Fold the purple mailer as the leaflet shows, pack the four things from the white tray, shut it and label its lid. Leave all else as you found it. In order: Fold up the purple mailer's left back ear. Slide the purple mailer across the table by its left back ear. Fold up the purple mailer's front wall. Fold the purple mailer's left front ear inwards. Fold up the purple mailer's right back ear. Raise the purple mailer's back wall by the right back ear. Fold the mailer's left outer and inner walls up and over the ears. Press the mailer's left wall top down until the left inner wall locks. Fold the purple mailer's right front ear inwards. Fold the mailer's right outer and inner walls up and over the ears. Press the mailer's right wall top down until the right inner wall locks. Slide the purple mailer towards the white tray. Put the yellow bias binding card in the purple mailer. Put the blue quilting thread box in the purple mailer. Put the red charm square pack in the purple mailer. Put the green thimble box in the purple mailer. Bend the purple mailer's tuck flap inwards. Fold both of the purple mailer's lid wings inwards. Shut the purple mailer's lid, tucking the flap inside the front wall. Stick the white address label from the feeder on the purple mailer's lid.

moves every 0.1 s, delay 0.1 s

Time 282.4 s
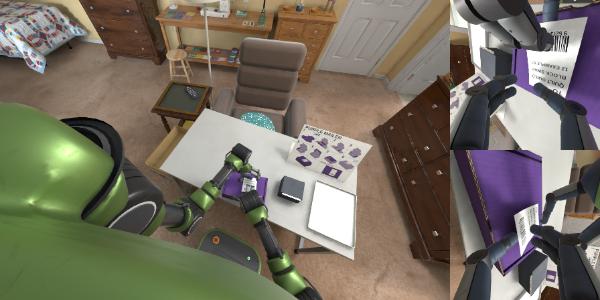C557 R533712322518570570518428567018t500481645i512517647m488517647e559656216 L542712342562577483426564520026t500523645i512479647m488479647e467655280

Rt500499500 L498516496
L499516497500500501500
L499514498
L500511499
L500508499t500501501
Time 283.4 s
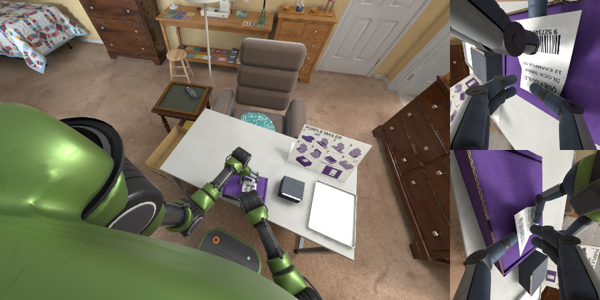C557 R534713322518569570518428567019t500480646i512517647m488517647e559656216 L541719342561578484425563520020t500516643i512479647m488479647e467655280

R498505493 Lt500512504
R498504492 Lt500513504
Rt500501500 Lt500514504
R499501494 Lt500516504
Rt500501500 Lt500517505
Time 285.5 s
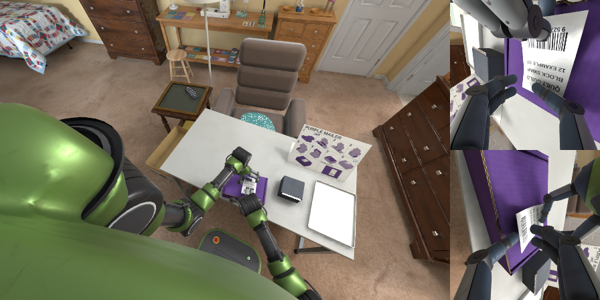C557 R533715320518569570518428567018t500482646i512517647m488517647e560656215 L542718342561578484425563520023t500520645i512479647m488479647e467655281

R499502496
R499502495 Lt500526503
R499502496 Lt500526503
R499501497 Lt500527503
hold
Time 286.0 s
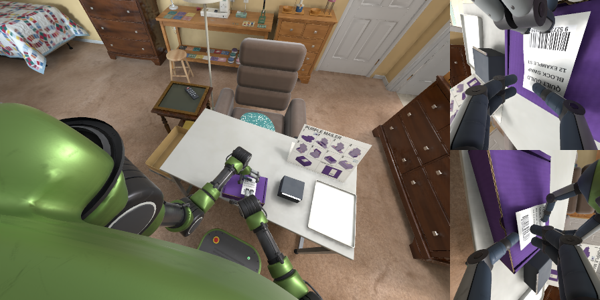C557 R532716319518569570518428567018t500482646i512517647m488517647e561656214 L542717342561578484425563520024t500521645i512479647m488479647e467655281

hold
Lt500527503
hold
R500499500t500505500i500495500m500495500 L498507499t500528503
R499493498t500504499i500497499m500496499 L498501499
R498484495500498499500t500511496i500491497m500490497 L498494499
R498474495501487495500t500503499i500497499m500497499 L497488499
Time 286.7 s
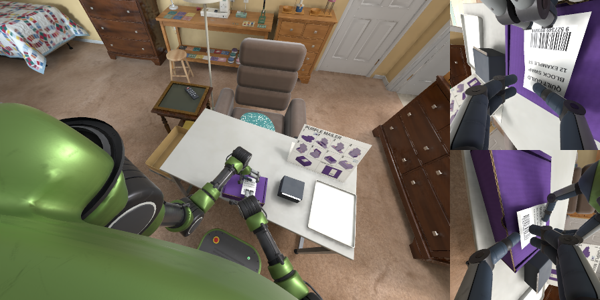C557 R532716318518569570518428567012t500485646i512514647m488514647e561656213 L542717342561577484425563520026t500522646i512479647m488479647e467655281

R498468495502474490500t500508497i500493498m500493498 L492484500500500500500
R499474497500465485500t500498501i500501501m500501501 L468489503498500495500t500516500
R499485498497461482500t500504499i500497499m500496499 L441496508497500490500t500507500
R498497502493460480500t500495503i500504502m500504502 L419502511496500486500t500498500
R497506508490460479500t500496502 L413505512496500485500t500491500
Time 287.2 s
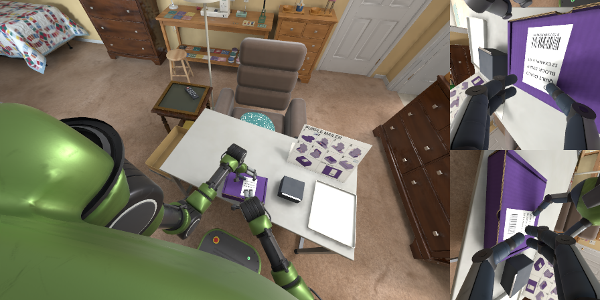C557 R531706316503568573485428568001t500491643i512509645m488509645e562655209 L534712343564575483428566519048t500544648i512479647m488479647e463656277

R497512516487461479500m500504501 L435511508497500488500t500488499
R498516524483463480500 L463516504t500487498
R500517531480464480500 L485516501t500488498
R501516538477465481500 L495513500t500492498
R504512543473467482500 Lt500496499
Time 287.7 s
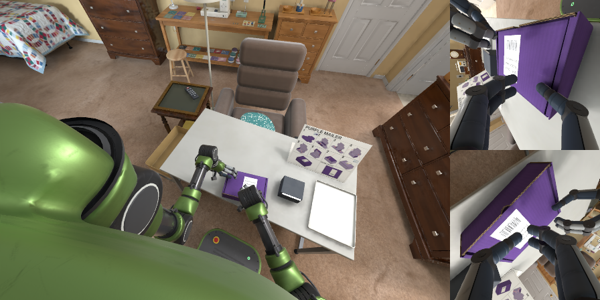C557 R530711323488582557433451556008t500487645i512512647m488512646e557656221 L512716346574564480438577517028t500525646i512479647m488479647e459656272

R507506547470469484500
R512495549467472485500 Lt500502501
R515487546467475487500 Lt500504502
R513485532475482491500 L501502498t500506502
R508490516 Lt500507502
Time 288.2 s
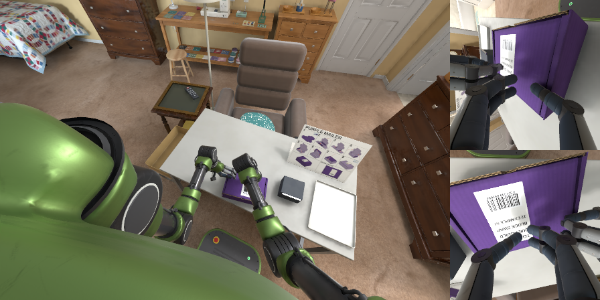C557 R534713340493599514406488533008t500487645i512512647m488512646e546649256 L511718346574564480438576517021t500517644i512479647m488479647e459656272

Lt500508502
Lt500509503
Lt500510503
Lt500511503
R500508499
